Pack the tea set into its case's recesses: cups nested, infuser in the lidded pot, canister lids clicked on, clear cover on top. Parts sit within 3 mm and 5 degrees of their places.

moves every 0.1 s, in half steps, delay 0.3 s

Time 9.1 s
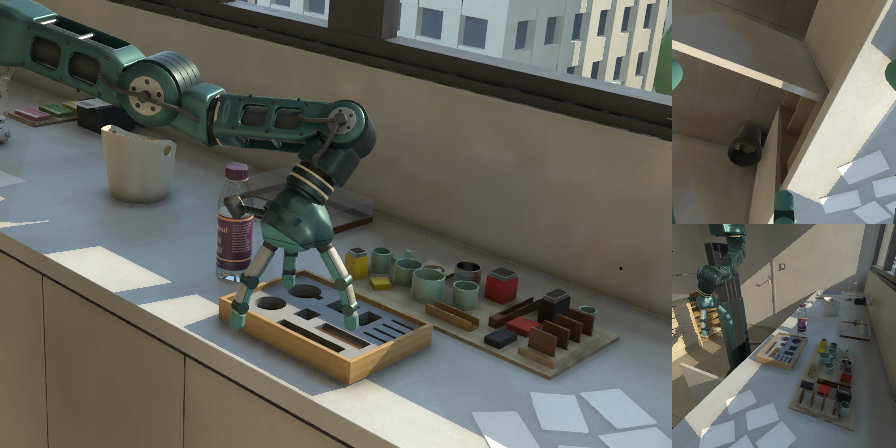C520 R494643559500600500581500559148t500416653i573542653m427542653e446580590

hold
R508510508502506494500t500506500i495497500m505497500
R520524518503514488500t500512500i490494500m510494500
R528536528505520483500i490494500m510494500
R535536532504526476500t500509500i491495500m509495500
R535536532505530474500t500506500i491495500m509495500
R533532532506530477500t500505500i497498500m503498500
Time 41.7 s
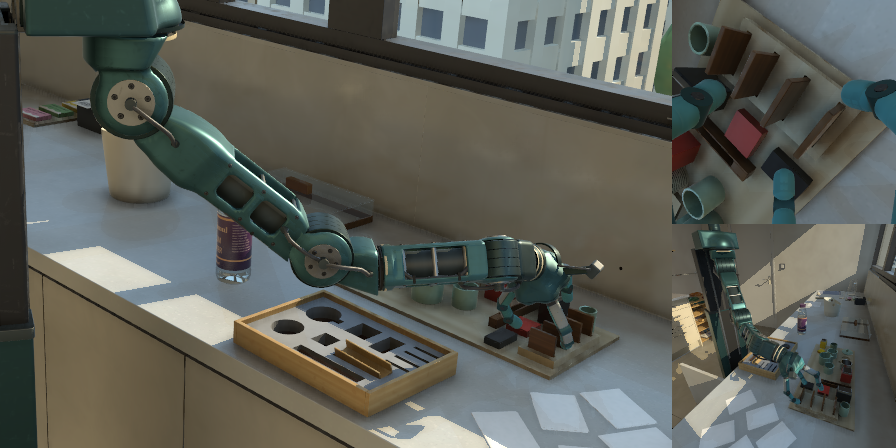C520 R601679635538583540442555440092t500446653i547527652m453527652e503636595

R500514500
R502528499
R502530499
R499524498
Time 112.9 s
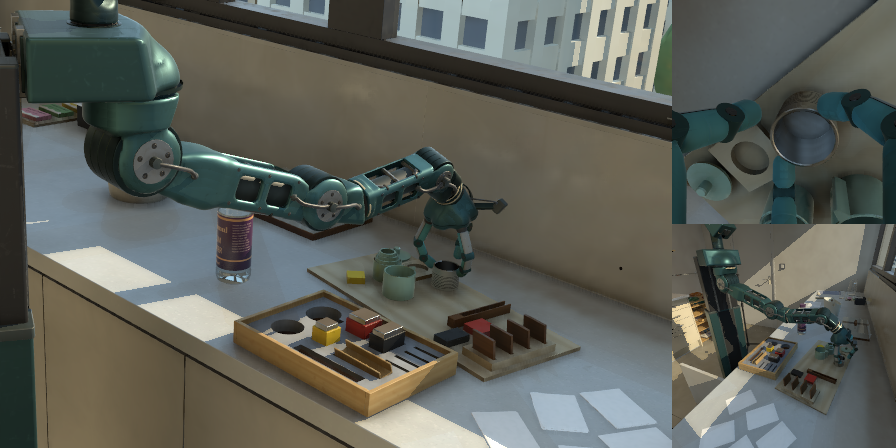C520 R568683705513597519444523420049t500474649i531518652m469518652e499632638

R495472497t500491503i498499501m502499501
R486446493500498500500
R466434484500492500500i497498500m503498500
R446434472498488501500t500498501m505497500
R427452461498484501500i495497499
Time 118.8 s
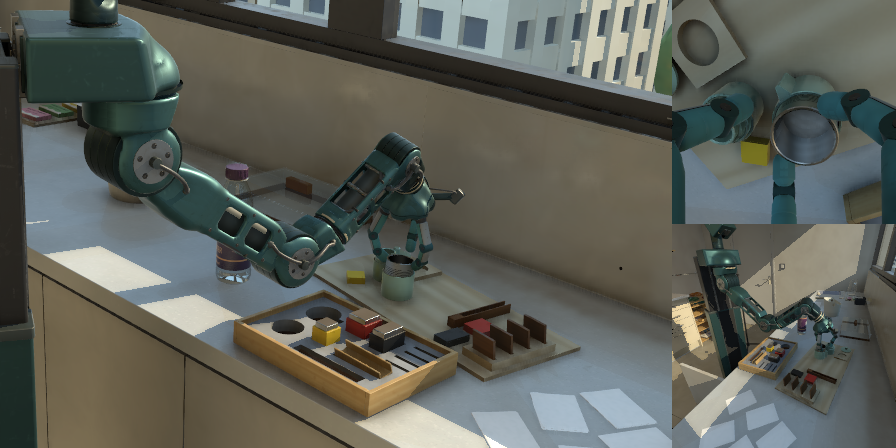C520 R544676692504599516458516411054t500466653i531518653m470518653e490654631

R500510500i478488491m519489492
hold
R501502502500500500500
Ri479488492m521488492
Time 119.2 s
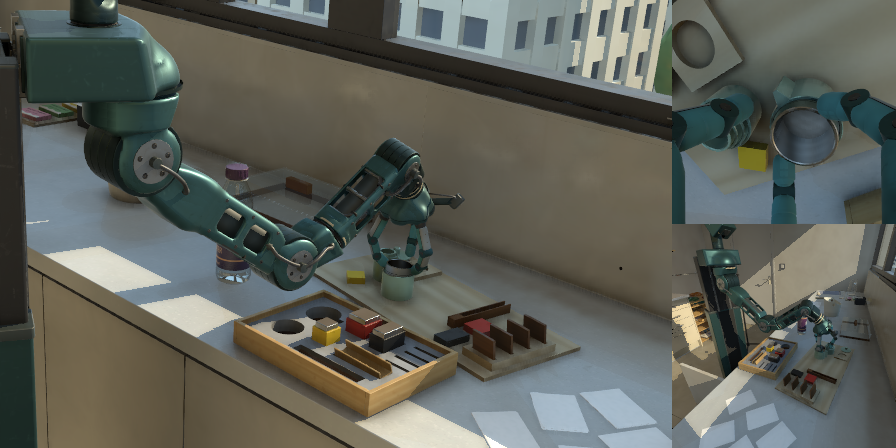C520 R544678692504599516458516411053t500466653i531518652m469518653e489655630

hold
hold
Ri479488493m522487492
hold
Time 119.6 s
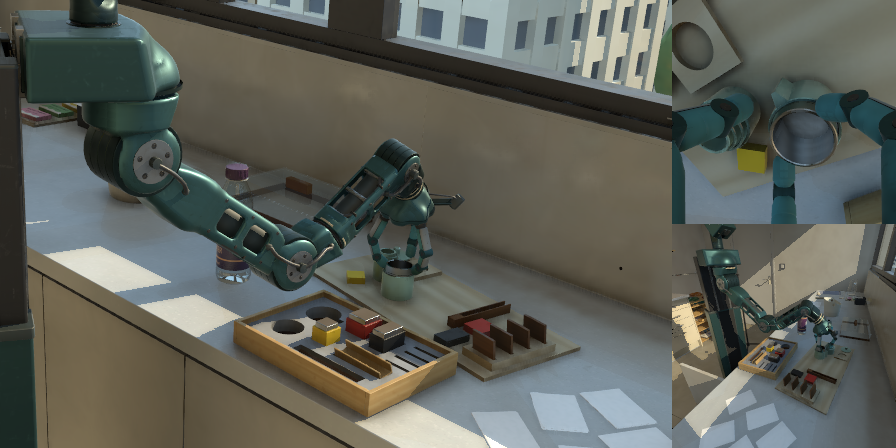C520 R544678692505599516458516411053t500466653i530517652m468518653e489655630

Rm523487491
R497504500500500503500
R497508500
R500510500m524486491
hold
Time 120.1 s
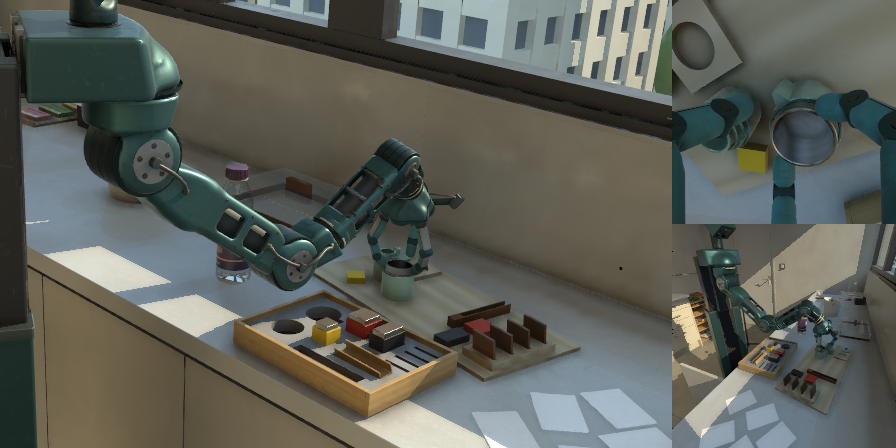C520 R544678692504599516458517411053t500466653i530517652m469518653e489655630

Ri479488493
Rm525486490
R500508500
R500490500
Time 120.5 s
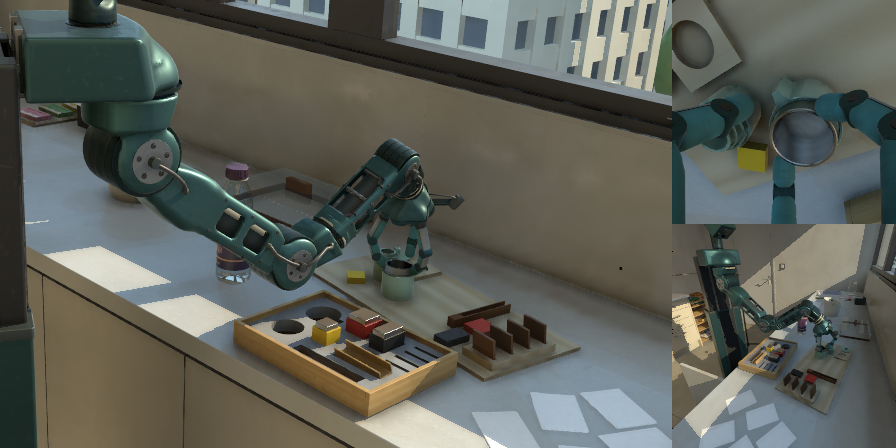C520 R544678692504599516458516411053t500466653i530517652m468518653e489655630

R500462500m526485490
R501454502m526485489
R499472498i477487492
hold
Ri476486491
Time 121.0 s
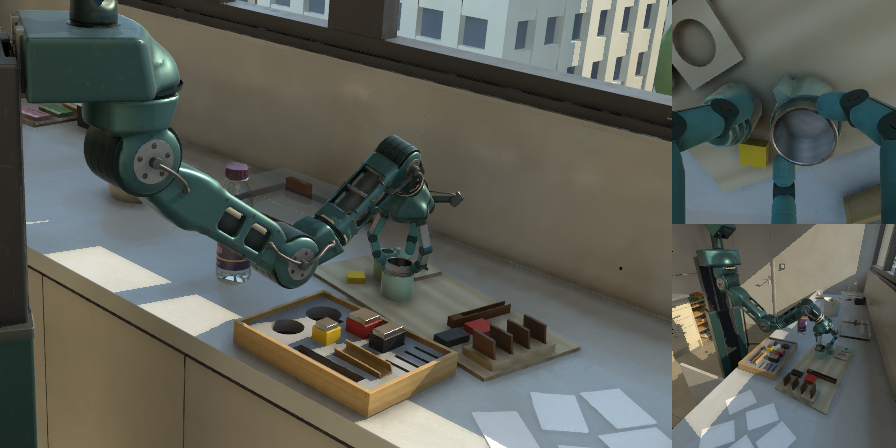C520 R544675692503599516458516411053t500466653i531518653m470518653e490654631

Ri476486490
Ri475486490
R511494488i475486489
R526484469
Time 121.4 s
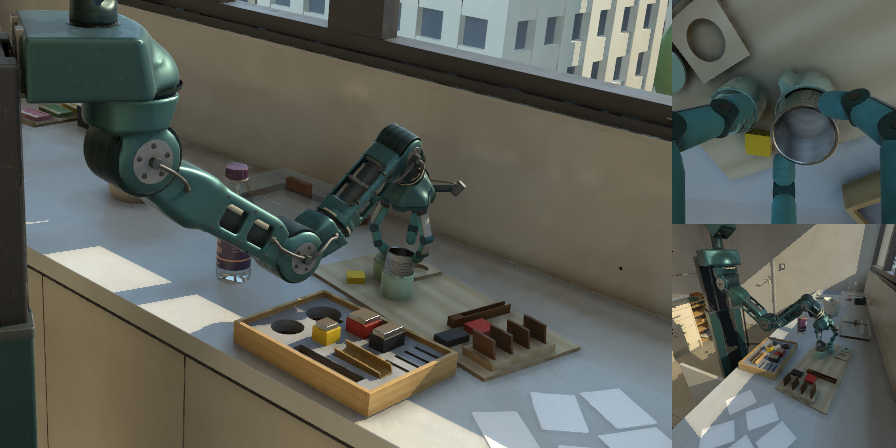C520 R543672692503599516458516411053t500466653i532518654m471517652e491652631

R544486443i475485489
R557502428498500501500i474485489
R557530428i474485488
R547558441
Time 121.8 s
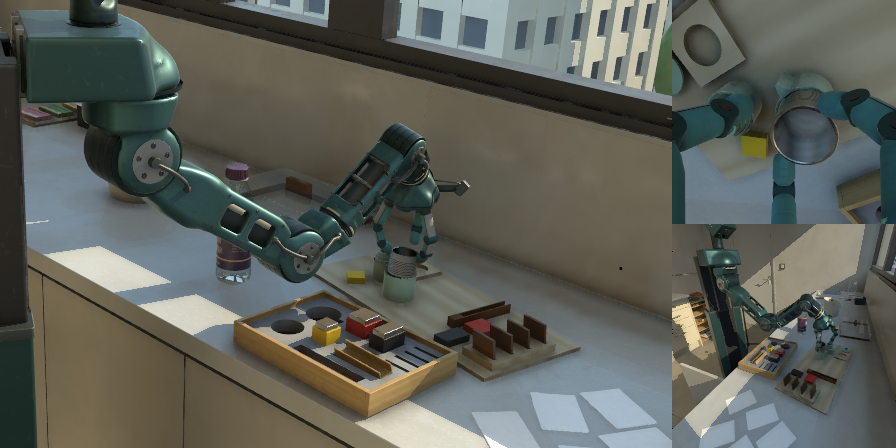C520 R547670688503599516458516411053t500466653i531518653m470517652e494651628

R533568458
R523556471i474485487
R516532482500500500500
Ri473485487
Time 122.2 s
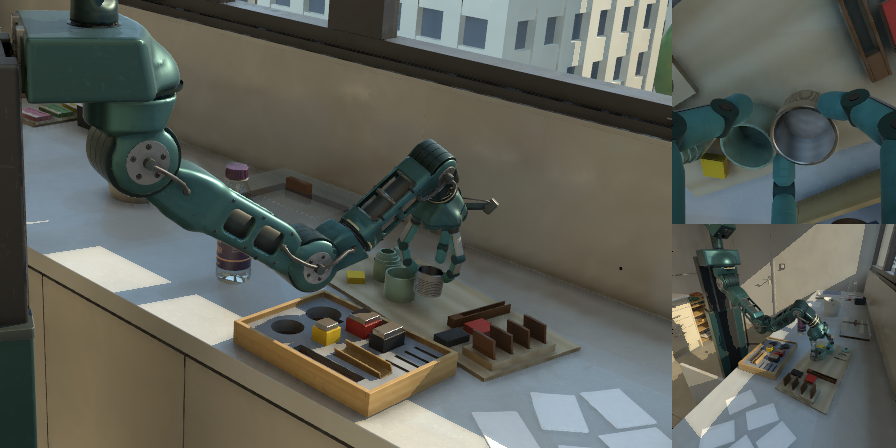C520 R558678674502599515458515411053t500466653i531518653m470517652e497654620

R500506497
hold
R500504500m527485488
hold
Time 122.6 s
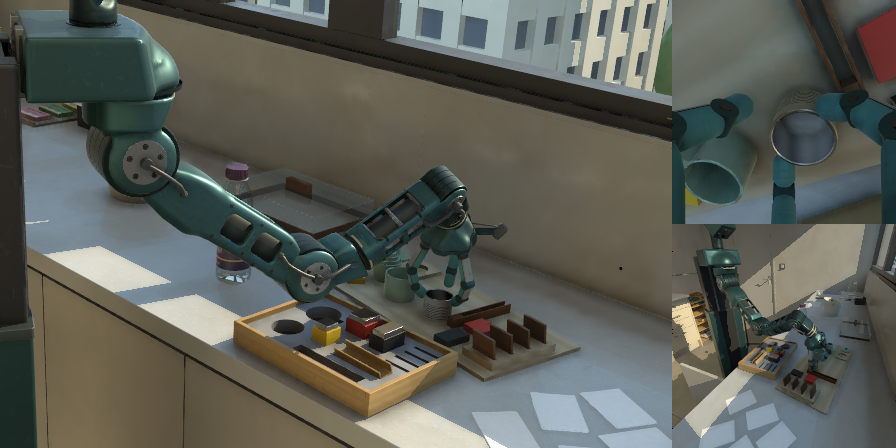C520 R560683671502599516458515410053t500466653i530517652m469518653e497654619

Rt500497500i479488492m523487491
Ri505503501m495503501
Rm494503501
Rm494504501
Ri505503500m494503500
Ri505503500
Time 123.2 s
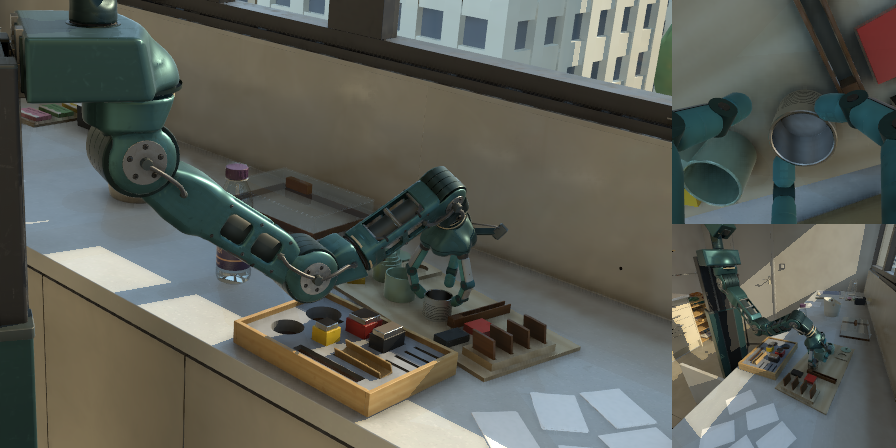C520 R560683671503599515458515410057t500464653i531518652m467519653e497654619

Ri505503500m497502499
Ri504502500m499501499
hold
Ri502501500
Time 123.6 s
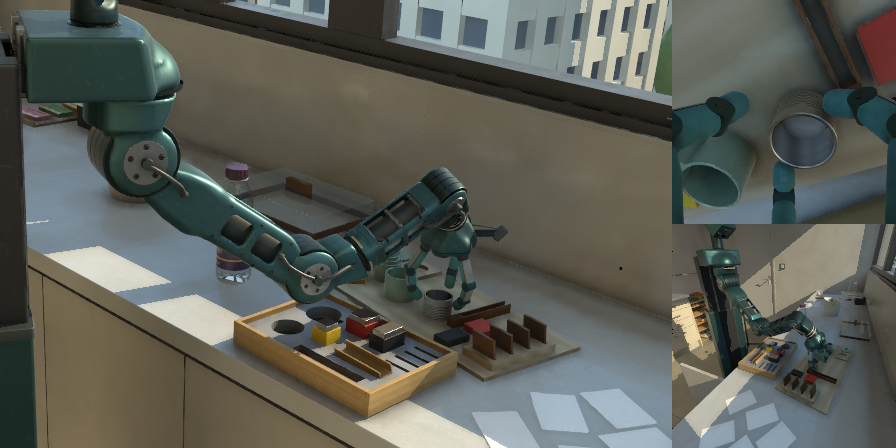C520 R560684671502599515458515410067t500463653i537521652m460523653e497655618

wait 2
Rt500492500i499499500m502499500
R500498500t500491500i499500500m501500500
R500496500
R500492500
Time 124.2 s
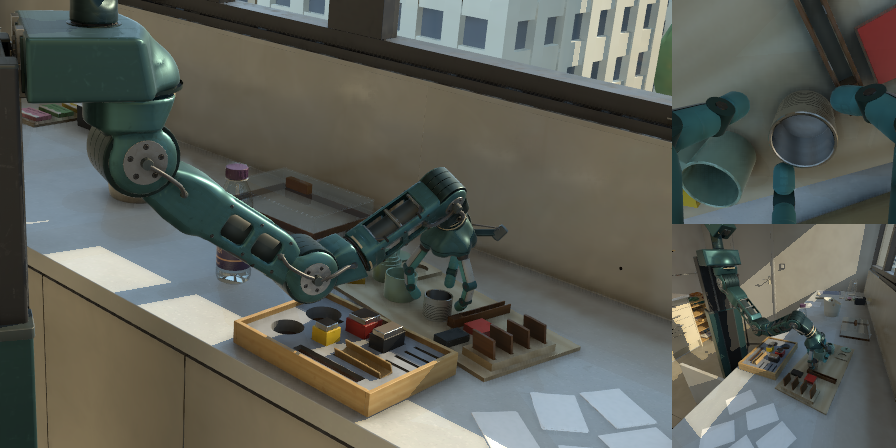C520 R560684671502599515458515410070t500462653i540523652m460523653e497655619

R499470498497500500500
R499450496493500501500
R494450489481500502500
R490468482473500504500
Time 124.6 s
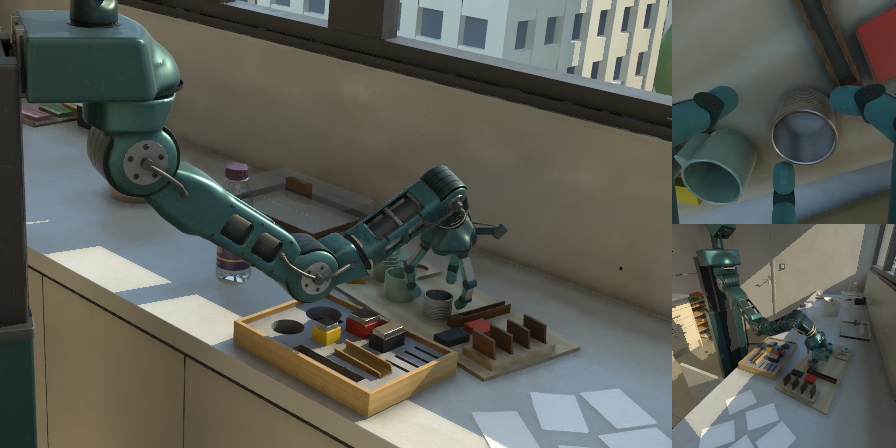C520 R560683671502599515458515410074t500455653i539523652m461523653e498654619

R491484486480500504500
R498494494491500502500
hold
hold
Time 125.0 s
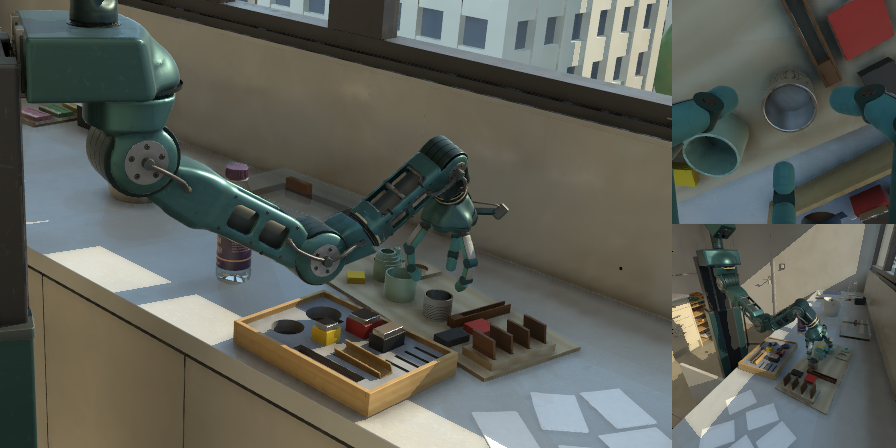C520 R559674668501600502458502409075t500454653i539523652m461523653e500648622

R497518500t500503500i498499500m503499500
R497536500t500505500i496498500m504497500
R497544500t500505500
R500536500t500505500i496498500m505497500
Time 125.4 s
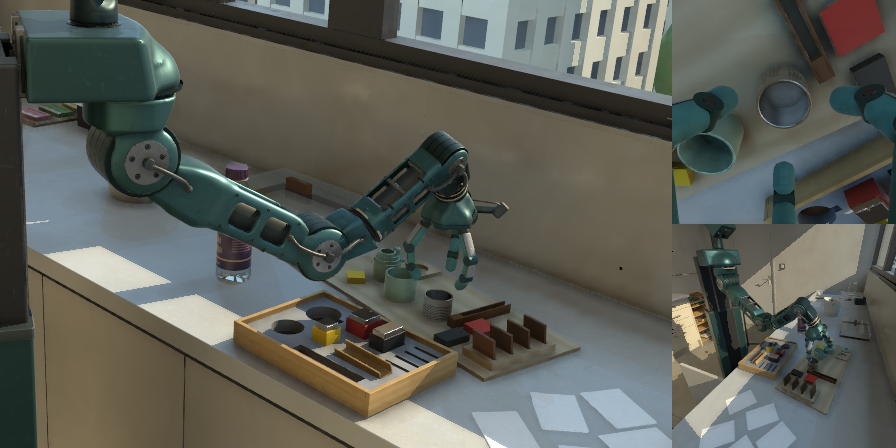C520 R559675668500600500458500409074t500455653i539523652m461523653e500648623

R499528498t500502500m503499500
R499518498t500506499i493496499m507496499
R500508500t500501500i499499500m501499500
Ri499500500
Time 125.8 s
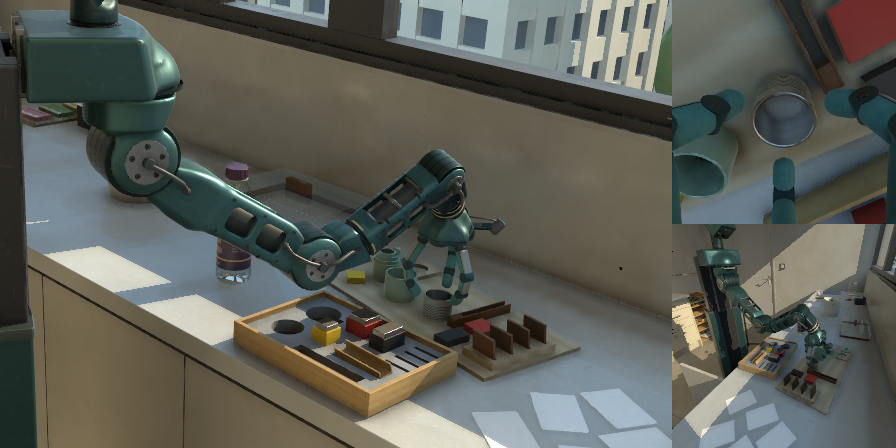C520 R558682668500600500458500409064t500460653i535520652m465520653e499651622

hold
R500500500
Rt500503500i498499500m503498500
Rt500509500i493496500m505497500
Rt500510500i491495500
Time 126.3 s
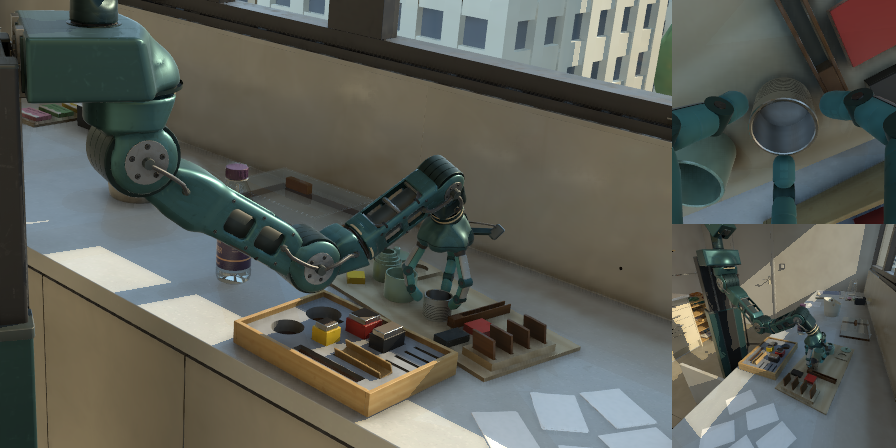C520 R558684668500600500458500409059t500462653i533519652m467519653e498652622

Rt500505500i496498500m505497500
Rm502499500
Rt500505498i495497498m507496498
Rt500510497i489494496m512493496
Rt500512496i485492495m515491494
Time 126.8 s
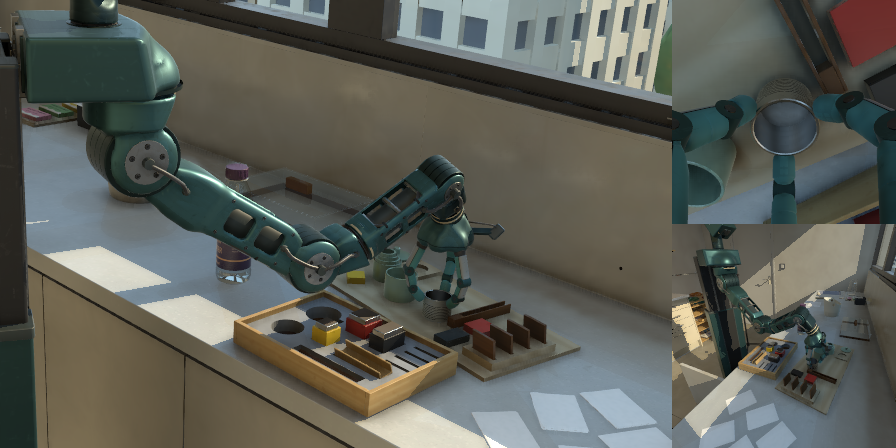C520 R558684668500600500458500409047t500470653i528516652m472516653e498652622

Ri486492495
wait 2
R495472507
R489444514
R471426537
R453428556
R441448574
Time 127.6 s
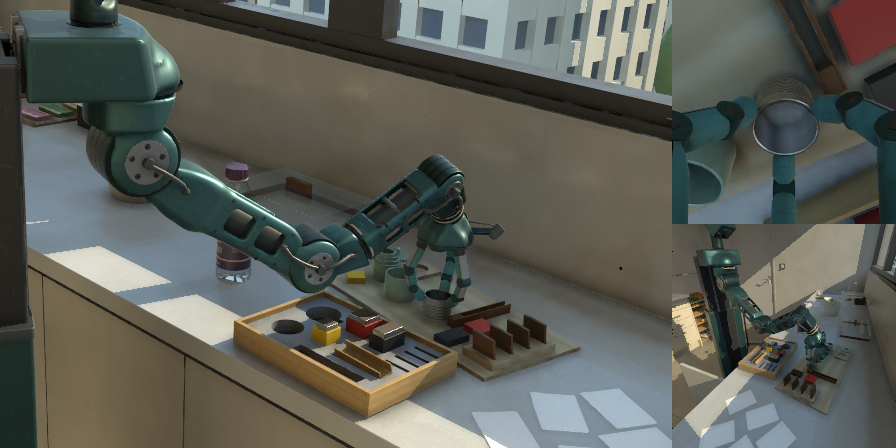C520 R558680668500600500458500409046t500470652i527516652m472516653e499650623

R438476576
R448498563
R466506543
R482506522
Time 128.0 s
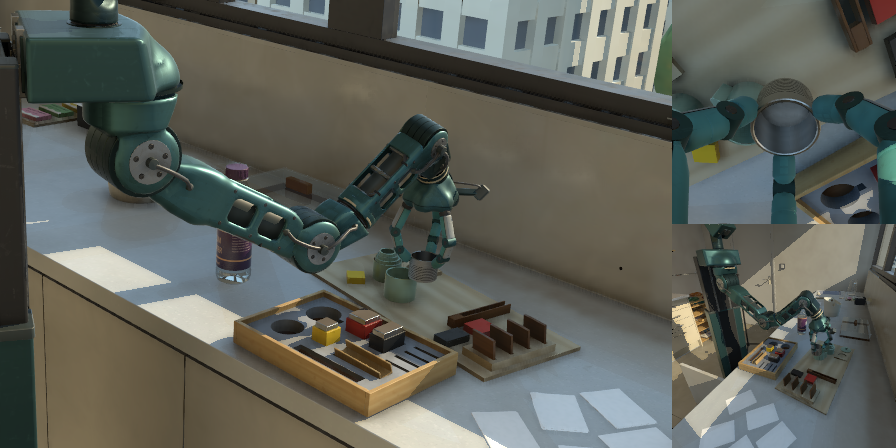C520 R548668681500600500458500409046t500470652i527516652m472516653e495646633

hold
hold
hold
hold
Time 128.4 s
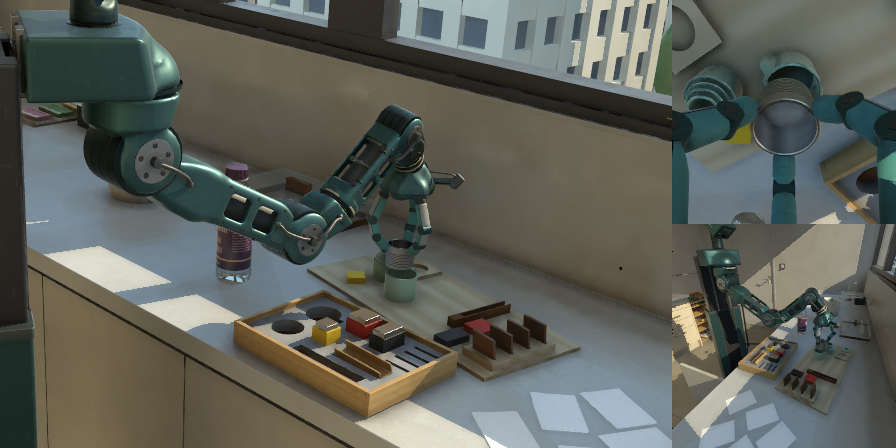C520 R541668689500600500458500409046t500470652i527516652m472516653e492646636

R506500492
R511500488
R510500490
hold
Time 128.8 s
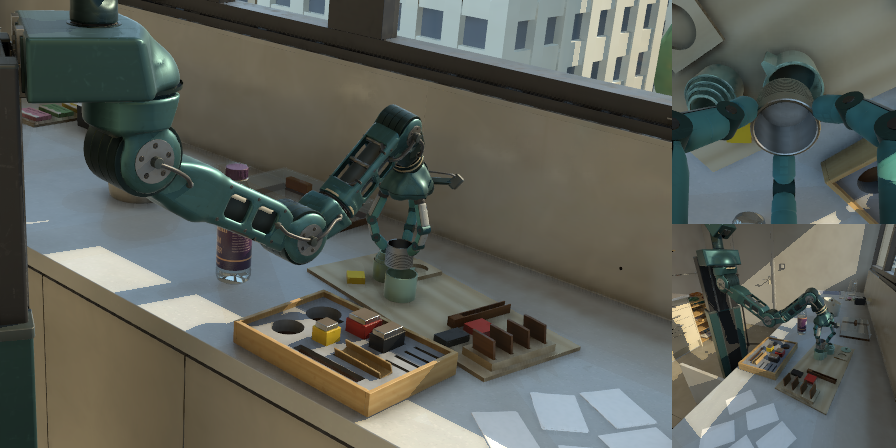C520 R542668688500600500458500409046t500470652i527516652m472516653e492646636

hold
hold
R498502501
R499506498
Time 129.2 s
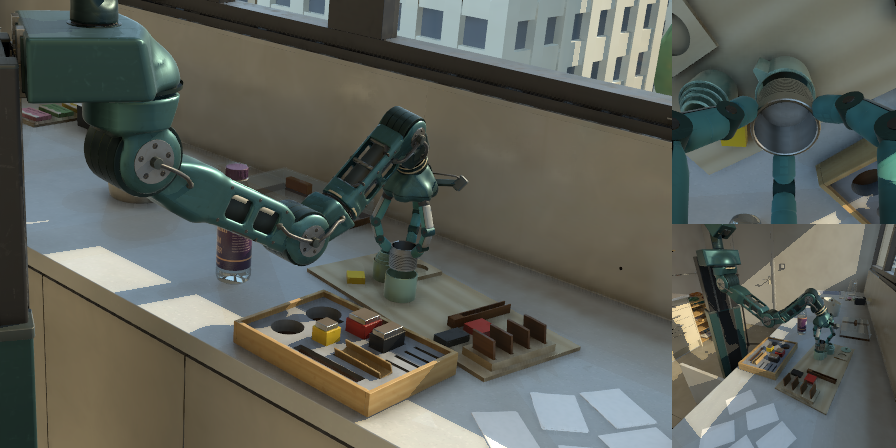C520 R543668687500600500458500409046t500470652i527516652m472516653e493646635

R499510498
R500512497
R500512500
R500512500
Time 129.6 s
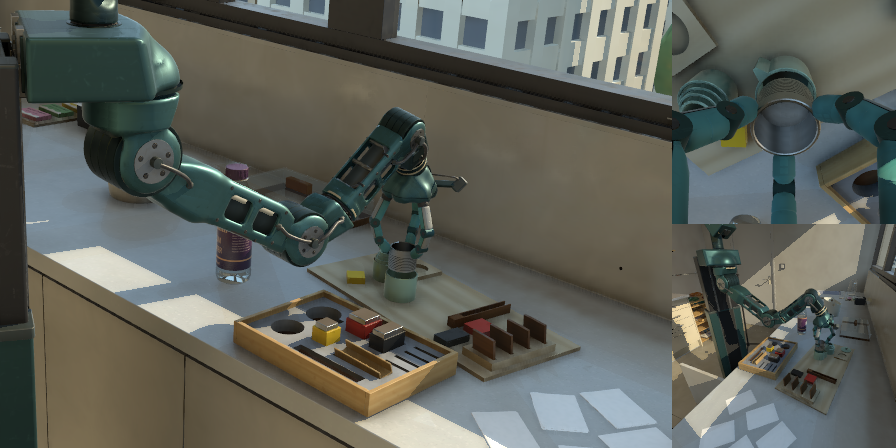C520 R543670687500600500458500409046t500470652i527516652m472516653e493647635

R500512500
R500512500
R500510500
R500510500
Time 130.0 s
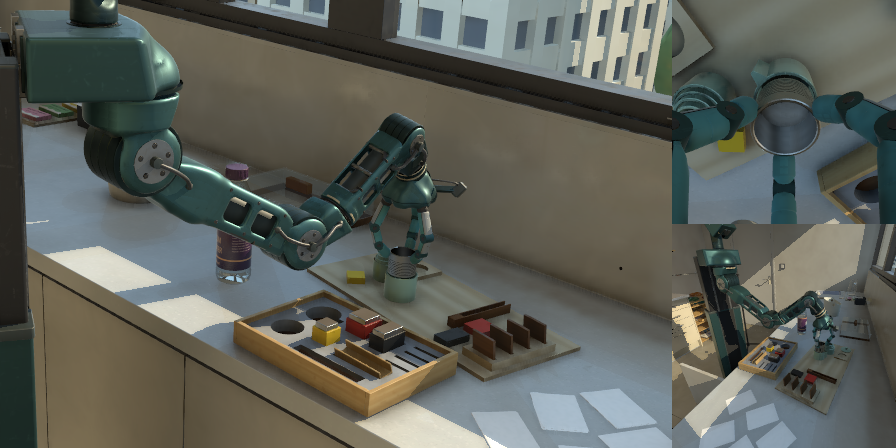C520 R543672687500600500458500409046t500470652i527516652m472516653e492648634

R500512500
R500512500
R500512500
R499512498
